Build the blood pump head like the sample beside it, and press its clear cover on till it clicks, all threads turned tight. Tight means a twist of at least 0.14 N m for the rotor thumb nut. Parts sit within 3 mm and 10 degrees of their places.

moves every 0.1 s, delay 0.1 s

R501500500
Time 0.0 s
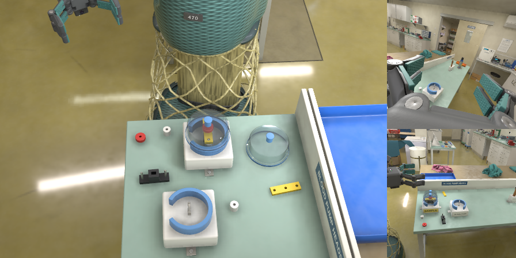C552 R445659444544507411410504456112e330655575

R501502500
R501508500e500508500
R500516500e500517501
R500523500e500523500
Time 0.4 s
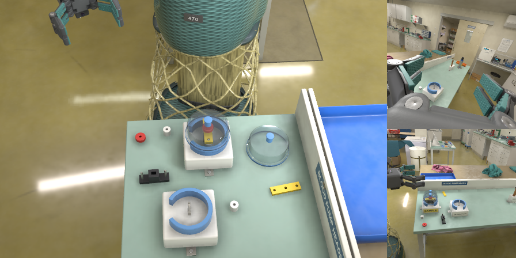C552 R446662444544507411410504456112e329657575

R500526500e499525499
R501525500e499524499
R501521500e500521500
R501520500e500520500
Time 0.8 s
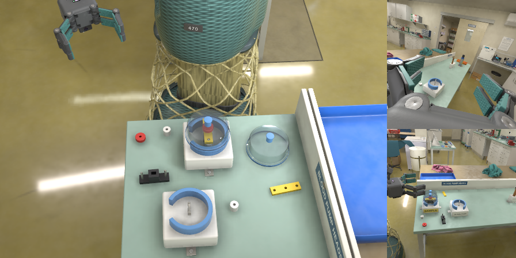C552 R445673444544507411410504456112e329667574

R500519500e500520500
R500519500e500519500
R501518500e500518500
R501514500e501516501
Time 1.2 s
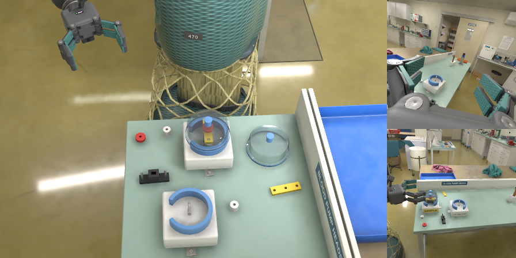C552 R445681444544507411410504456112e329676574

R501507499e502510502
Re501503501
R501500500
hold
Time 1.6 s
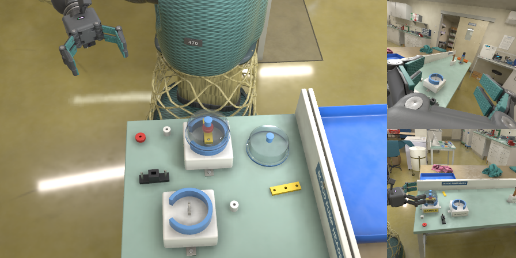C552 R445684444544507411410504456112e330680575

hold
R502502498503503501460
R504504496506506501460
R508506493510510502460
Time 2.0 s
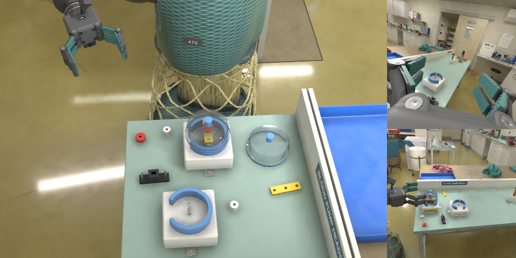C552 R446685444542510410409505459101e330679574

R509509490512514502460e521455476
R510511488514517502476e525454467
R510514487515520502500e533448462
R511515486514521501500e542442461
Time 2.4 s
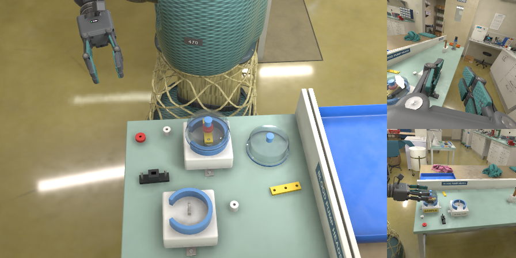C552 R449689439521528406402508480046e338662565

R512515486513522501500e549442460
R512516486512523500500
R512518486512523499500
R512520486512524497500
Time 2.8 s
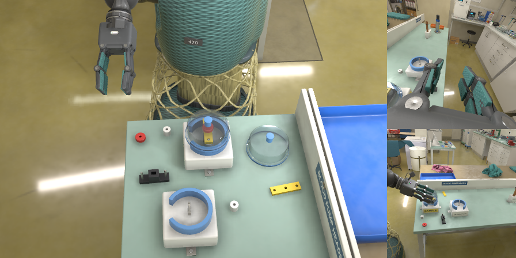C552 R453696433491545411401509514046e358638548

R512521486512524497500
R512523486512525496500
R512525486512525495500
R513529486512525493500
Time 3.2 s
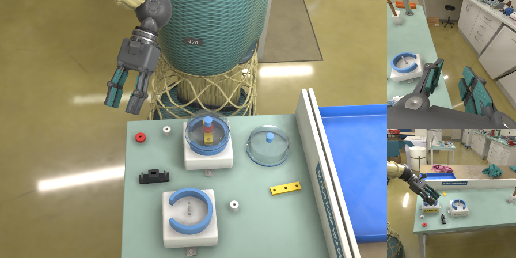C552 R458705427465561429414508550046e381625529

R514531485511526492500
R514534485510526492500e544502458
R514536485509527491500e541507460
R514537485508528490500
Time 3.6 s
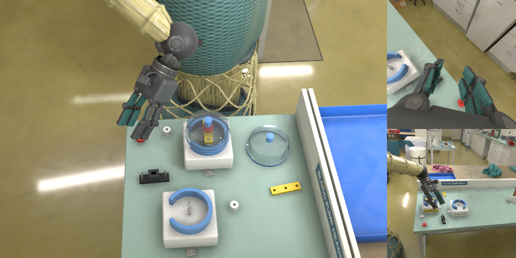C552 R464720421451576457441507580046e401624509

R514539484507527490500
R513537486506525492500
R512532489505522493500
R509523492504516495500
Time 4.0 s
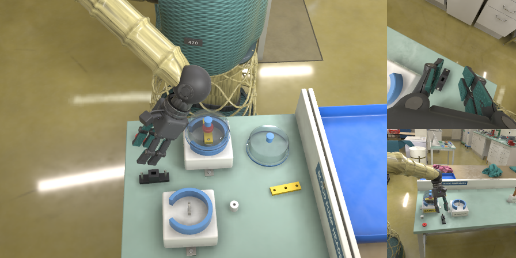C552 R470736415450586486478503597046e413633491

R505515494503510496500
R502507497501505498500
hold
hold
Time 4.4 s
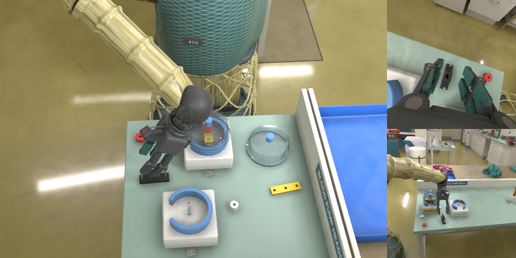C552 R472742412453588496492500600046e416638484

hold
R501500500
hold
hold
hold
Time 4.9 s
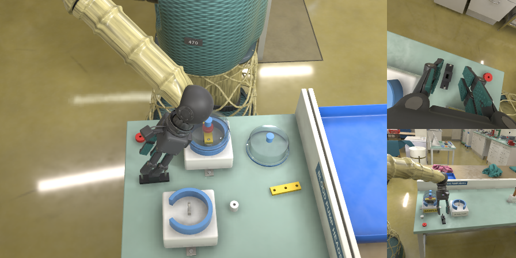C552 R472741412453588496491500600046e416638484

R497507499
R495514498
R495519497
R497520498
